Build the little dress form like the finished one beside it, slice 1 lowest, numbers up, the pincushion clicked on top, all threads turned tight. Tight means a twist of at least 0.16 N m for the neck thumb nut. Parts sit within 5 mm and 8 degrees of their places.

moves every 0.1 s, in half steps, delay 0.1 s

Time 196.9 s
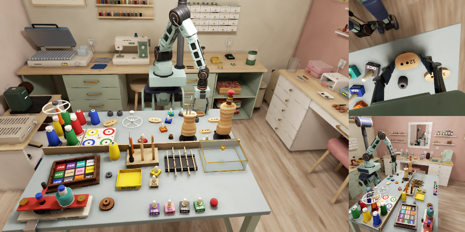C535 R550700554500600500600500510087e511552568

hold
R500500500
hold
R500500500500500500483
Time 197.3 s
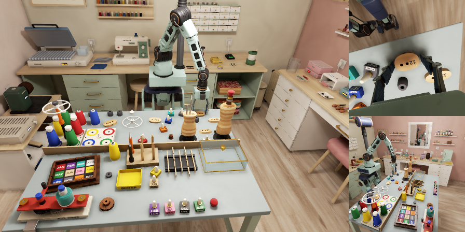C535 R550701554500600500600500510087e512553568

hold
hold
hold
hold
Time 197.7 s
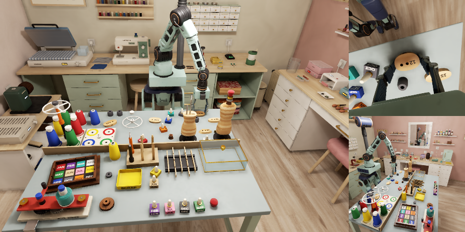C535 R550701554500600500600500510076e512553568

hold
R500496500500500500490
R499474497
R495448492
R490428475e440470521
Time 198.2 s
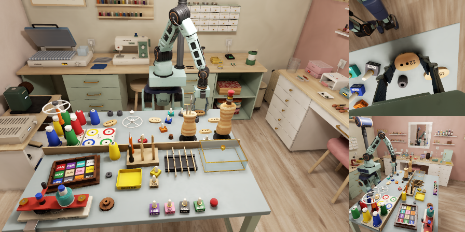C535 R550697553500600499600500510075e511552569

R484418454
R479414442
R479414440
R477416439
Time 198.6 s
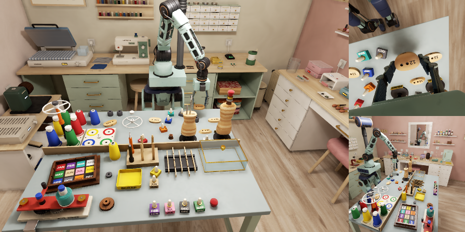C535 R547679544500600500600500510075e498545575

R478416437
R478414437
R479418440500502500500
R478416437
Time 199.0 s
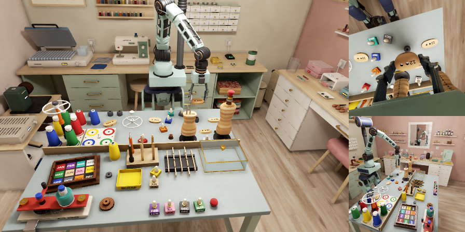C535 R542661530500600500600500509075e491541581

R475418438
R476418436
R476418436e485506486
R476420433
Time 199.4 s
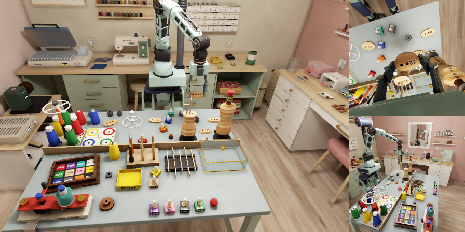C535 R537642516501600500600499509075e488540583

R474424432
R474428428
R475436426499502502500
R474454425
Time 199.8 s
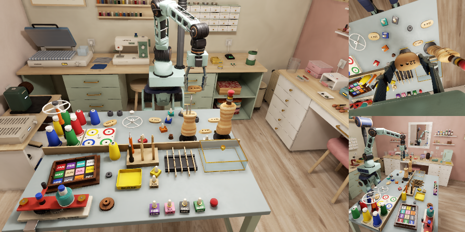C535 R531625501501600500600500509075e485543577

R474478432
R485504453
R493522477
R499518494
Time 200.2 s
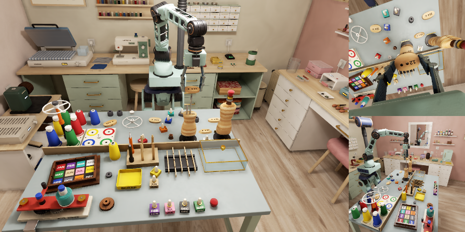C535 R527622489500600500600500508075e486549568

R500506500
hold
hold
R500508500
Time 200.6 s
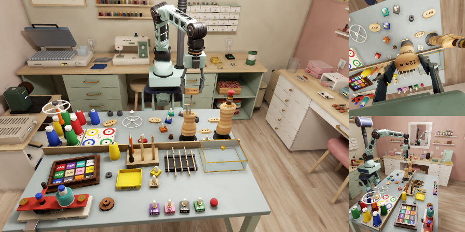C535 R527624489500600499600500508075e486549567

R500514500501502498500
R500516500
R500516500
R500520500
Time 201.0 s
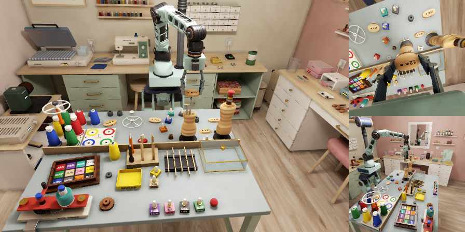C535 R527627489501600500600499507075e485550567

R500524500
R498524499
R498522499
R498518499
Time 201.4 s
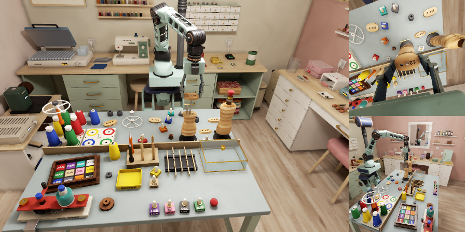C535 R527632489501600500600500507075e485550566

R498512499
R500506500
R502504501
hold
R503506502
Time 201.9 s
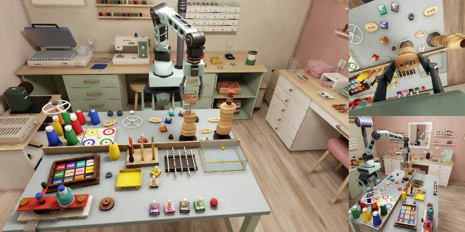C535 R527633489501600499600500507075e485550566

R505506503
hold
R502508501
hold
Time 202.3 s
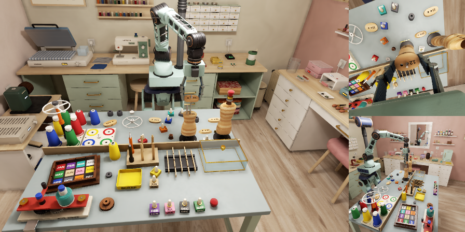C535 R527634489500600500600500507075e485550566

R500502500
hold
hold
hold
R499516497500498500500
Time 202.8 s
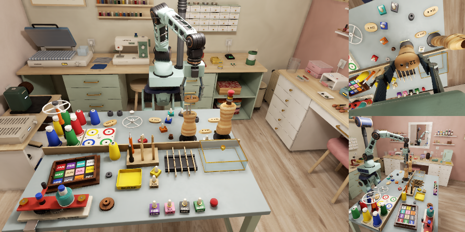C535 R527635489501600500600500507075e485550566

R499532497
R498536499
R500532500e492508490
R500536500
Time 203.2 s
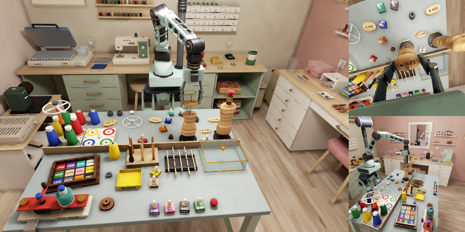C535 R527641489500600500600500508075e485551565

R500544500
R502554501
R500558500
R500544500
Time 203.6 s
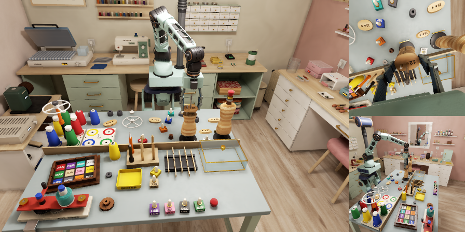C535 R527652489500600500600500508075e484554562

R500524500
R500510500
hold
hold
R500502500500500500517
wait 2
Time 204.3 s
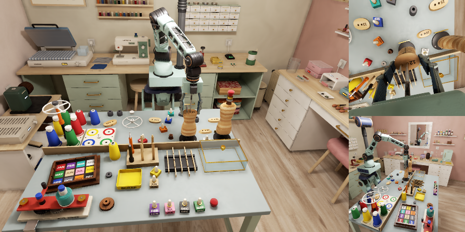C535 R527656489500600499600500508075e484555560

hold
hold
hold
hold
hold
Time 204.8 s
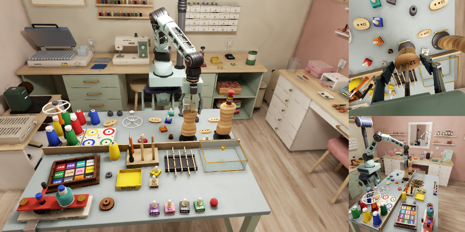C535 R527657489500600500600500508092e484555560

R500486500
R500462500
R484456514
R459476536500504500500
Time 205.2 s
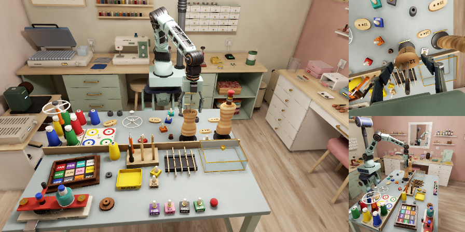C535 R527653489500600500600500508093e484554561

R438506554502506501500
R430530560502506501500
R430544563500506500500
R430546563500506500500
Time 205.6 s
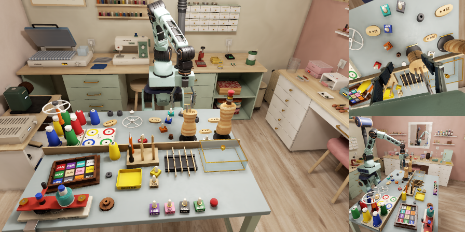C535 R515653499500600500600500504093e479547571

R428546563502506501500e474482538
R431548561502508501500
R433552559500508500500
R433554559500508500500
